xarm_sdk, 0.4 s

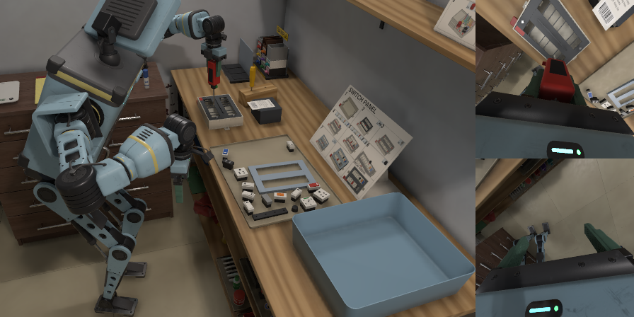R 401 -335 193, 0 0 -100, 0 -100 0, 110. L 434 383 250, 1 1 -100, 77 -64 0, 42. Base. Camera 581 -1320 1027, -1 81 -59, 100 4 4
right.set_servo_cartesian([401.0, -334.9, 193.3, -179.9, 0.2, -0.1])
right.set_gripper_position(850)
left.set_servo_cartesian([434.1, 383.3, 250.3, 179.9, -0.5, 50.3])
left.set_gripper_position(324)
base.move(0.0, 0.0, 0.0)

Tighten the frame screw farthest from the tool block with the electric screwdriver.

right.set_servo_cartesian([400.7, -334.6, 193.1, -179.8, 0.2, -0.1])
left.set_servo_cartesian([452.7, 328.4, 242.0, 179.5, -0.3, 49.6])
left.set_gripper_position(248)
